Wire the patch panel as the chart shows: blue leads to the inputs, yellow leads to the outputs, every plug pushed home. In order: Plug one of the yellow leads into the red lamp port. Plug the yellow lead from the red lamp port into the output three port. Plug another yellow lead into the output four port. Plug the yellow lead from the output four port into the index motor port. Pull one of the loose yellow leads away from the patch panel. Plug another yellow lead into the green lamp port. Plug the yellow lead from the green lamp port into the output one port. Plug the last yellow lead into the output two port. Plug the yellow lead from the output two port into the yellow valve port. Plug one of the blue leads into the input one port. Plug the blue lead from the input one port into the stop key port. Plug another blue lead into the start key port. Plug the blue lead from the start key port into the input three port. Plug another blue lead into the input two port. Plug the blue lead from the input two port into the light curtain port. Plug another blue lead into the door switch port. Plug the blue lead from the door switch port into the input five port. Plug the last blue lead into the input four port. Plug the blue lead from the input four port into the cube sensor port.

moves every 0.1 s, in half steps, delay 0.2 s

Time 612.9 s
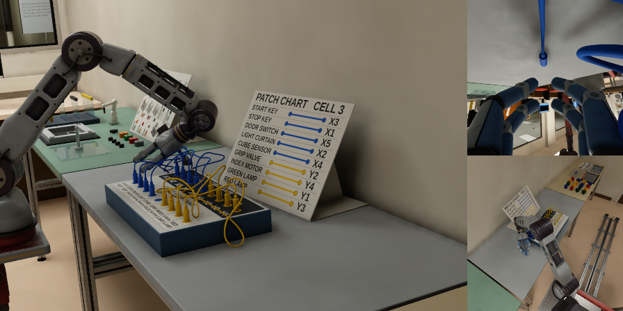C514 R421613705421557524469498405018t519483646i518517647m482516646r482483646e391526682

R500530500
R500524500
R500518500
R500512500
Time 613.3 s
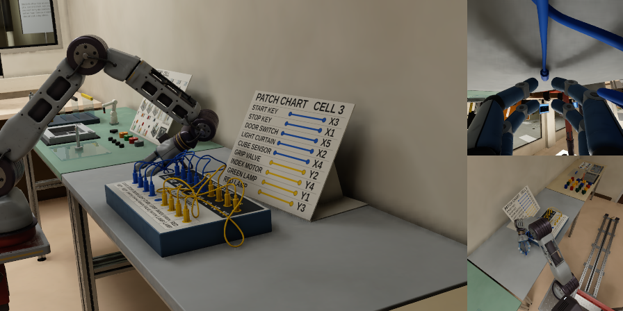C514 R421619706421557524469498405018t519483646i518517647m482516646r482483646e394528682

hold
hold
hold
hold
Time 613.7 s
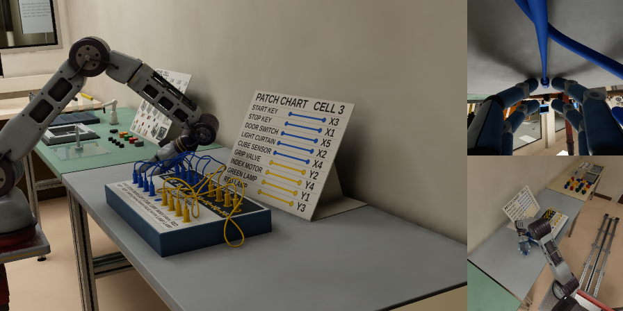C514 R421622706422557524469499405018t518483646i518517647m482516646r482483646e395529682

Rt500501500i500498500m500499500r500501500
Rt500504500i500495500m500495500r500504500
R500500500
Rt500504500i500494500m500495500r500504500
Rt500504500i500494499m500495500r500504500
Rt500499500i500499499m500495500r500504500
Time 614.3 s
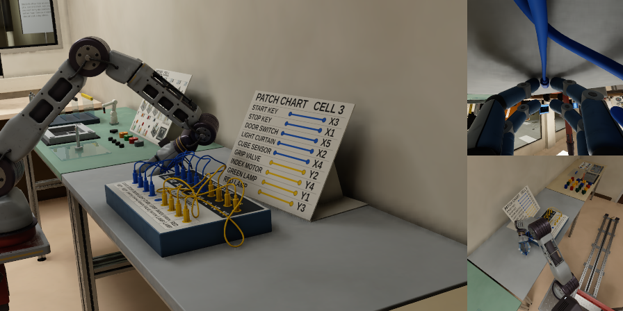C514 R421622705422557524469499405013t518486646i518514647m482513647r482486646e395529682

Rt500499500i500500499m500495500r500504500
Rm500495500r500504500
Rr500504500
Rr500505500
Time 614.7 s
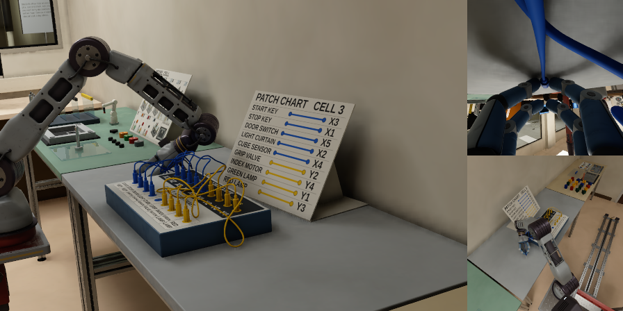C514 R421622706422557524469498405011t518486647i518513647m482508647r482490646e395529682

Rt500504499i500495498m500495497r500504498
hold
Ri500494498m500494497r500504497
hold
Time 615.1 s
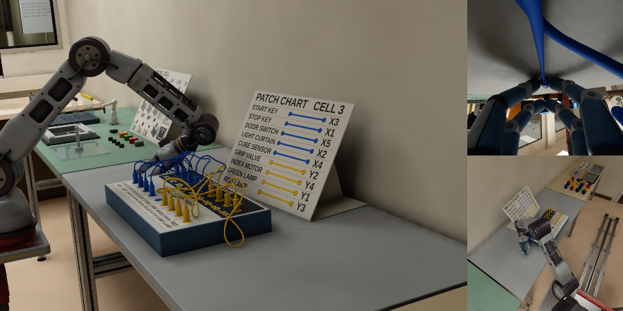C514 R421622706422557524469499405010t518487647i518513646m482505646r482493646e395529682

hold
Rt500504498
hold
Rm500494498r500505498
hold
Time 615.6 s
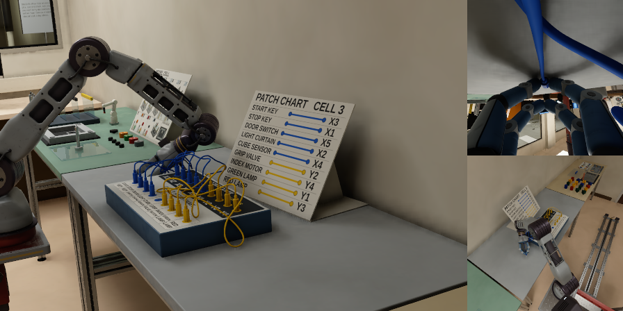C514 R421622706422557524469499405009t518487647i518512646m482505646r482492646e395529682

hold
R500486500t500503499m500495498
R500470500501500497500
R498450501500496487500
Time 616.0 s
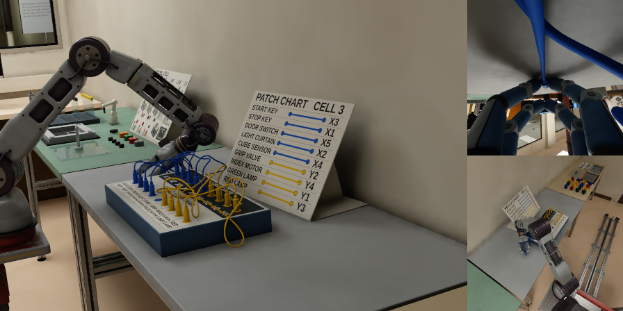C514 R421622706422557524469498405009t518488646i518513646m482505646r482492646e395529682

R496432501499494479500
R494412502499492471500
R494402500497492465500
R492394496496492463500
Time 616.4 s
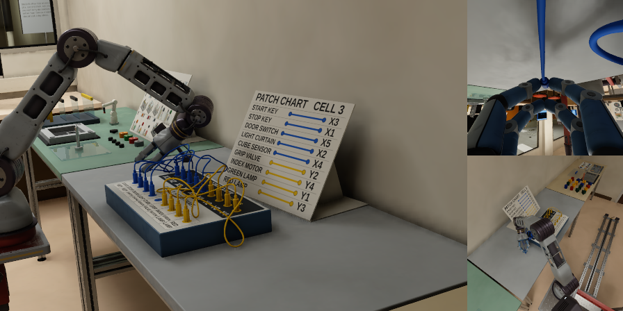C514 R420611706427565522472502404009t518487646i518513646m482505646r482492646e388523682

R495396491498490463500
R501408470498490463500
R507424445499490465500
R514448420497490465500
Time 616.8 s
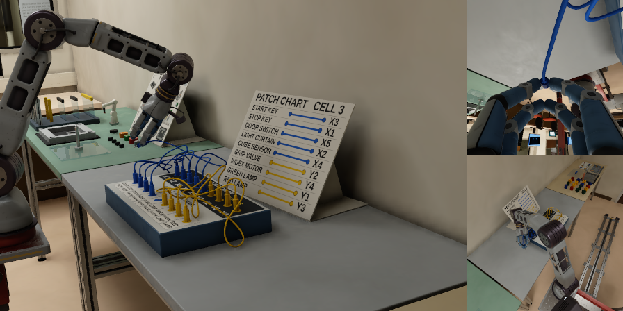C514 R420588703449584516481507402009t518487646i518512646m482505646r482492646e362508680

R518468406496490463500
R518484400498490463500
R519494397498490463500t500505498i500494498m500494497r500506498
R521500396496490463500i500492497m500492496r500507497
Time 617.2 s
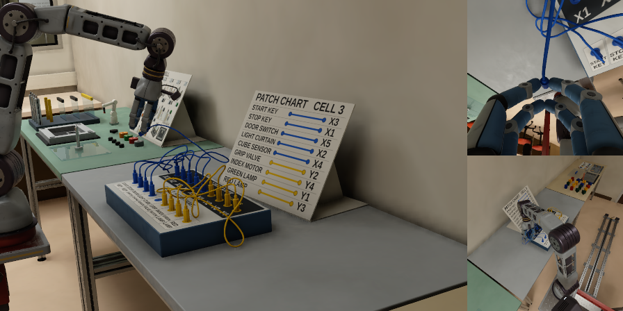C514 R423580687468594513488510401009t518487646i518512646m482505646r482492646e352504677

R521502396496492463500t500506498i500491497r500508497
R521504396496492463500t500507498i500490497m500491496r500510496
R521504396496490461500t500508497i500490496m500490495
R521504398496490461500r500510496
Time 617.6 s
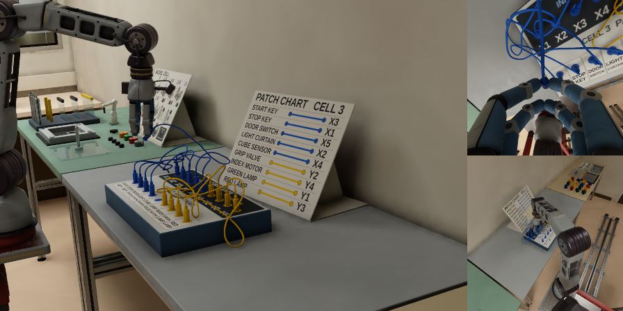C514 R428580666493599511497511401009t518488646i518512646m482504646r482493646e342501673

R521504396498490461500i500489496
R523504396498490463500
R523508396496492463500
R524520400496492461500
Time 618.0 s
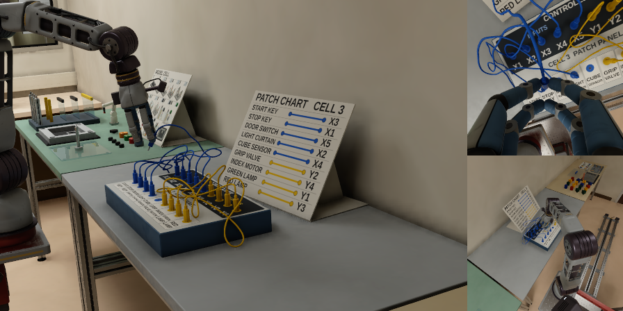C514 R434581644519598510507509401008t518488646i518512646m482504646r482493646e335500670

R521534405498490461500
R519562424498490463500
R514584445497492465500
R505586469496496476500
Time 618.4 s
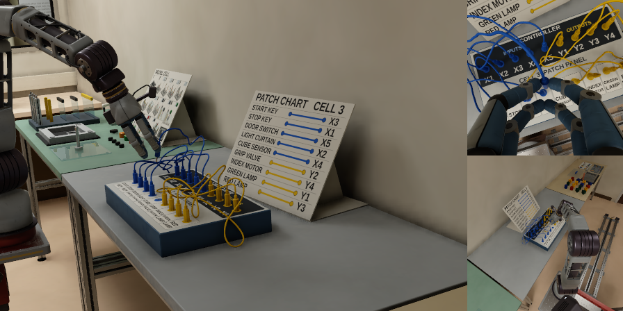C514 R439585624544589511516505401008t518488646i518512646m482504646r482493646e335500666

R500570487498498486500
R499550498
R500530500
R501516502
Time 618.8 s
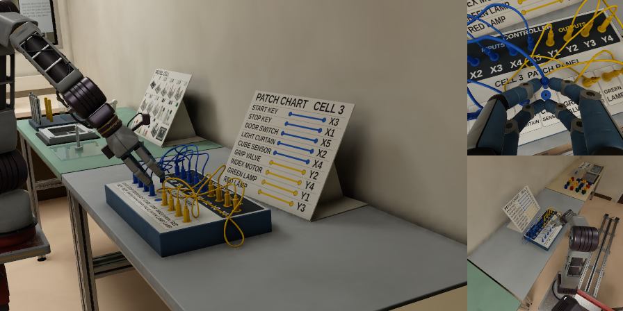C514 R441601618556582511519500402008t518488646i518512646m482504646r482493646e340502661

hold
hold
R500498500
hold
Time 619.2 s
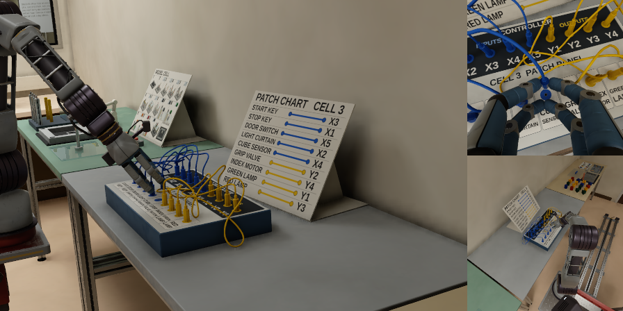C514 R441604618557582511519500402008t518488646i518512646m482504646r482493646e342502660

hold
R493504498503500501500
R488506496505500503500
R486506496506500504500
R489506497
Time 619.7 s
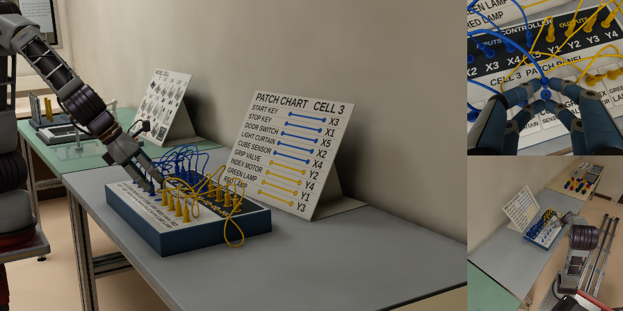C514 R440604618556582512519501402008t518488646i518512646m482504646r482493646e342502659

R491508499503500503500
R496512499
R499512498
R500512500
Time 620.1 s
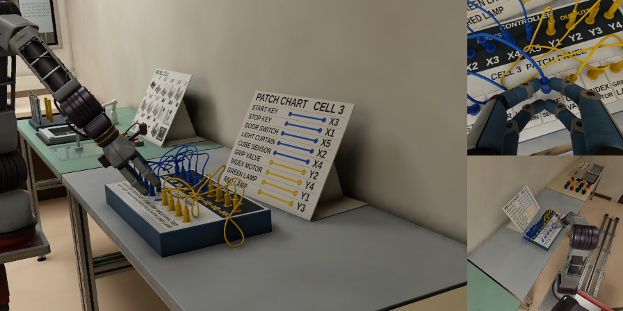C514 R438605618554583514519504402008t518488646i518512646m482504646r482493646e342502658

R500512500
R500512500
R500510500
R500508500
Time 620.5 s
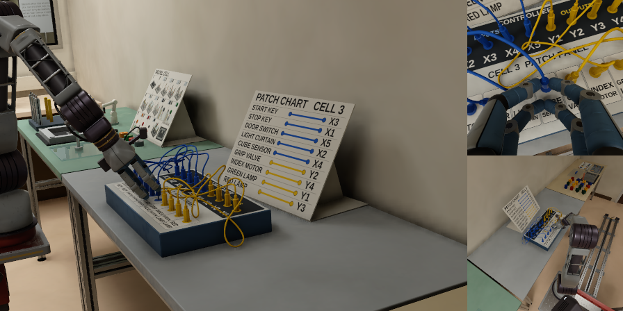C514 R438608618554583514519505402008t518488646i518512646m482504646r482493646e343503657

hold
hold
R501500502497502505500t500505498i500492497m500492497r500508497
R501496502494502508500t500502499i500497499m500497499r500503499
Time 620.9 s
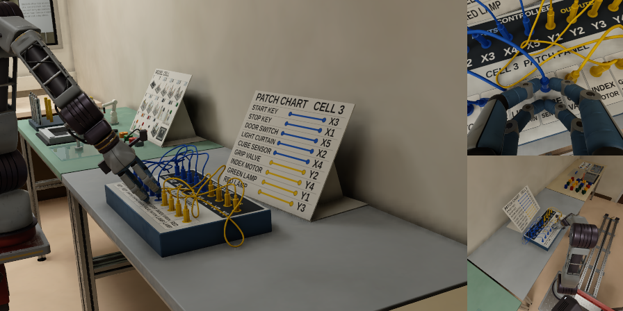C514 R438609618554583514519505402008t518488646i518512646m482504646r482493646e343503657

R501494502493502511500t500499500i500501500m500500499r500499500
R502490499493502511500m500500499
R502482499495502510500t500499500i500501500m500501500r500499500
R502478499495502510500m500501500
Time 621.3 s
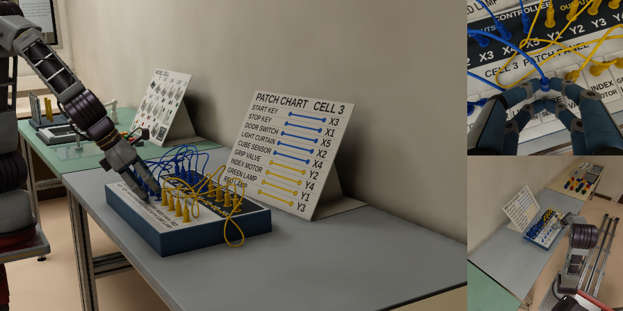C514 R438608618550586511518503402010t518487646i518513647m482505646r482492647e343503658

R500484500t500498500i500502500m500502500r500498500
Ri500501500m500504500r500496500
Rt500499500m500507500r500495500
Rt500501500m500507501
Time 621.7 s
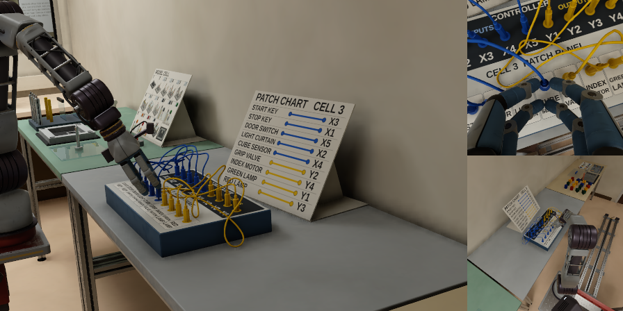C514 R438605618545589508516500401013t518486647i518514647m482507646r482490647e343502660

Rt500502500i500498500m500499501r500502500
R502500499t500505500i500495500m500496500r500505500
R504500499t500505500i500495500m500495500
R504500501t500505500i500494500m500494500r500505500
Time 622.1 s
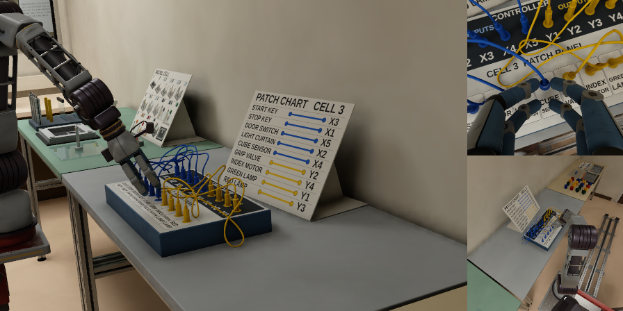C514 R438605618545589508516500401013t518486647i518515647m482513647r482487647e342502660

Rt500505500i500494500m500495500r500505500
R502502499t500501499i500497499m500498499r500501499
Rt500506497i500491495m500493496r500507496
R499504498t500510495i500485492m500486493r500514493
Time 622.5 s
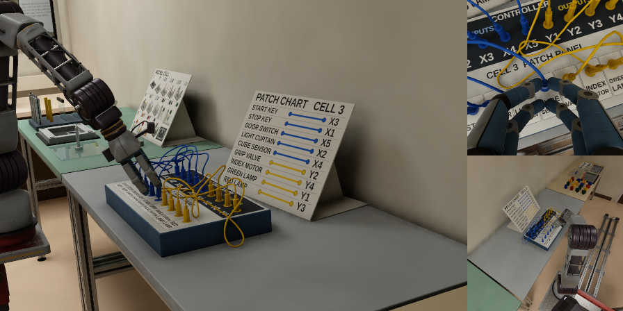C514 R438605618545589508516500401004t518490647i518510648m482506647r482492647e343502660

R498506501t500514494i500481491m500483491r500518492
R496510501r500517492
R496514501
R497518499
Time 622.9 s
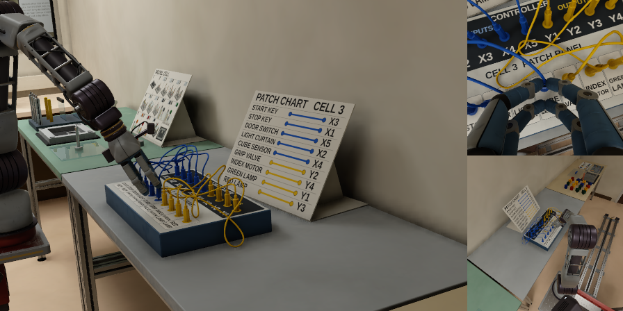C514 R438605617545589508516500401002t518491646i518508646m482505646r482494646e343503660

R498522501
R499526503
R499530503
hold
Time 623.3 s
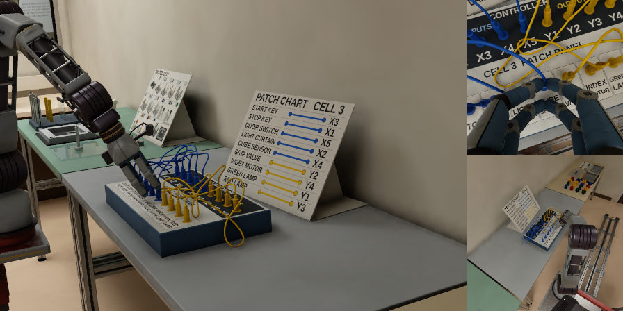C514 R438606617546588508516500401000t518492646i518508646m482505646r482494646e343502659

hold
hold
R501514504t500510495i500485493m500486493r500513493
R501510504t500501498i500496497m500498497r500502497
R501506502t500491500i500508500m500511500r500490500
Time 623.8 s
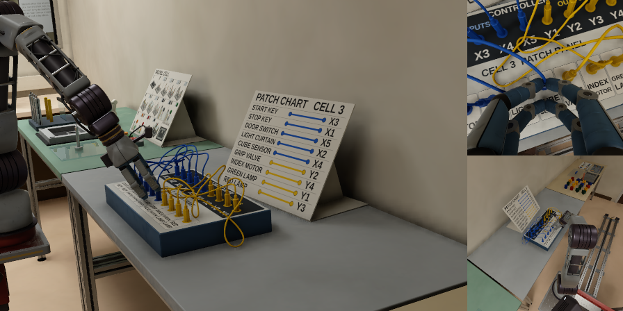C514 R438608617547588507516500401000t519492646i518508646m482505646r482494646e343503659

R503502501t500488501i500513501m500515501r500486501
R503500501t500489501i500514502
R500494500i500508501
R500488500t500499500i500502500
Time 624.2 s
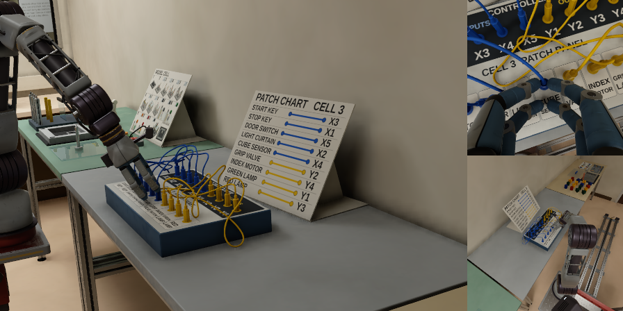C514 R438608617545589508516500401014t519484646i518514645m482513646r482487645e344503659

R500478500
R500462500498498501500i500499500
R499444498499496503500
R501426497499488504500
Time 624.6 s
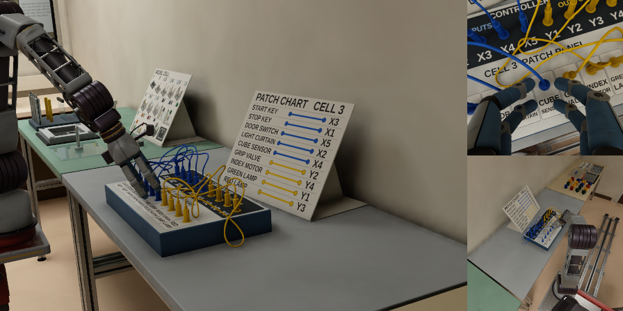C514 R438606617545589508516500401026t519479646i518521646m482520647r482480646e343502660

R501416496499482504500
R498408494497480505500
R498406492498480507500
R498408492498478507500
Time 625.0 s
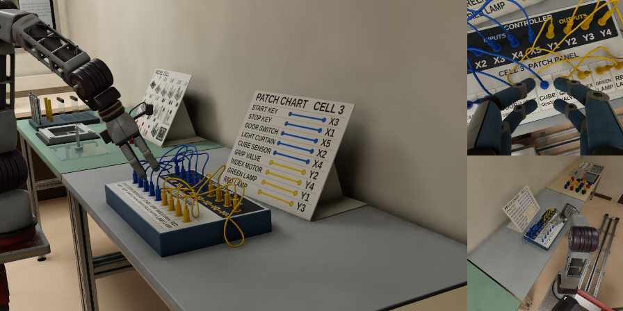C514 R438591617542590510524500403025t519479646i518520646m482520647r482480646e339501662

R498412492500478506500
R498426494500484506500
R499446496499488504500
R499472498
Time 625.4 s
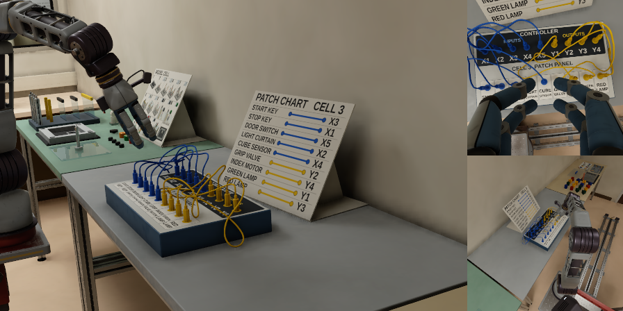C514 R437572616537592515538499408025t519479646i518520646m482520647r482480646e338501662

hold
hold
hold
hold
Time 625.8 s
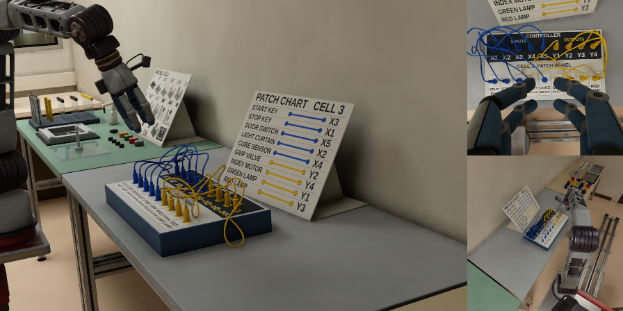C514 R436565615534593516543500410025t519479646i518520646m482520647r482480646e339502661

hold
hold
hold
hold
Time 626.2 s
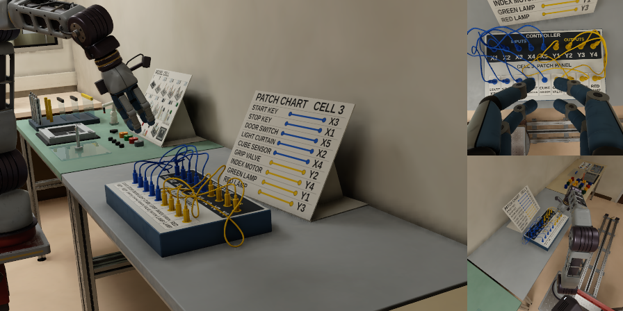C514 R436565615534593516543500410025t519479646i518520646m482520647r482480646e339502661

hold
hold
hold
hold
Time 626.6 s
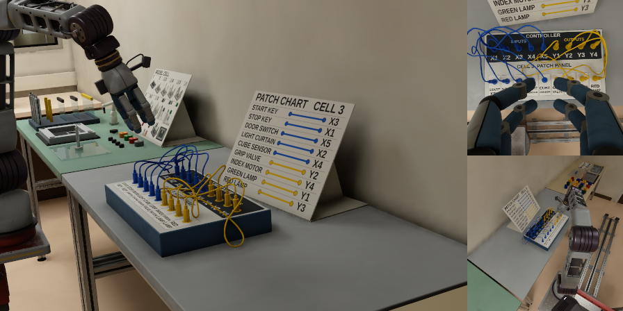C514 R436565615534593516543500410025t519479646i518520646m482520647r482480646e339502661

done
